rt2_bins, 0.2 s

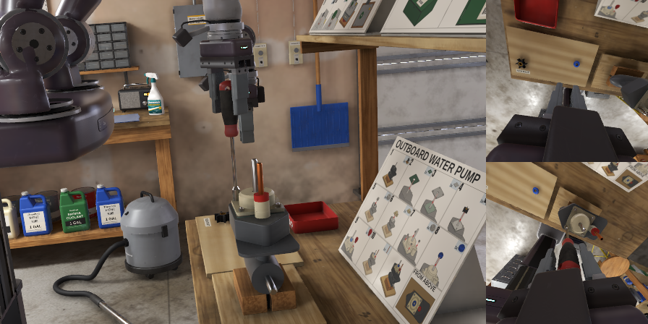R 376 -63 390, -1 0 -100, 59 -81 0, 48. L 437 184 284, 0 0 -100, 1 -100 0, 19. Base. Camera 267 -1110 533, 12 97 -23, 99 -14 -7

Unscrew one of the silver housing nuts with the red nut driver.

0 128 128 128 127 128 39 125 128 128 128 128 128 128 203 128 128 128
